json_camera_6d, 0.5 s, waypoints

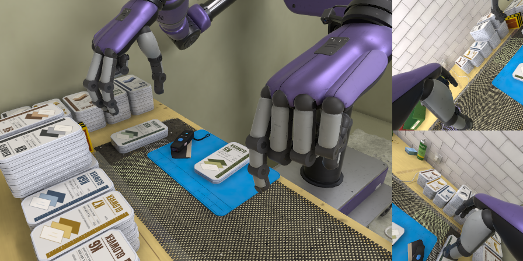R -167 -94 810, 6 85 53, -74 39 -54, 128, tips 27 3 218, 41 155 220, 11 159 219, -17 70 116, -37 68 105. L 172 65 514, 3 93 35, 90 -18 40, 91, tips 27 2 218, 27 -153 219, 11 -76 130, -17 -70 116, -37 -68 105. Camera 1288, -6 -86 -51
{"right": {"position": [-0.167, -0.094, 0.810], "rotation": [0.668, 0.364, -0.649, -0.742, 0.391, -0.544], "gripper": 0.128, "thumb": [0.027, 0.003, 0.218], "index": [0.041, 0.155, 0.220], "middle": [0.011, 0.159, 0.219], "ring": [-0.017, 0.070, 0.116], "little": [-0.037, 0.068, 0.105]}, "left": {"position": [0.172, 0.065, 0.514], "rotation": [-0.436, -0.307, 0.846, 0.899, -0.179, 0.399], "gripper": 0.091, "thumb": [0.027, 0.002, 0.218], "index": [0.027, -0.153, 0.219], "middle": [0.011, -0.076, 0.130], "ring": [-0.017, -0.070, 0.116], "little": [-0.037, -0.068, 0.105]}}

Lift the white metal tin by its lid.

{"right": {"position": [-0.130, -0.064, 0.778], "rotation": [0.889, 0.184, -0.420, -0.454, 0.481, -0.750], "gripper": 0.110, "thumb": [0.027, 0.013, 0.218], "index": [0.041, 0.150, 0.219], "middle": [0.011, 0.148, 0.219], "ring": [-0.018, 0.070, 0.116], "little": [-0.037, 0.068, 0.104]}, "left": {"position": [0.150, 0.047, 0.586], "rotation": [-0.177, -0.153, 0.972, 0.981, 0.050, 0.187], "gripper": 0.075, "thumb": [0.027, -0.010, 0.218], "index": [0.027, -0.150, 0.220], "middle": [0.012, -0.076, 0.130], "ring": [-0.018, -0.070, 0.116], "little": [-0.037, -0.068, 0.104]}}
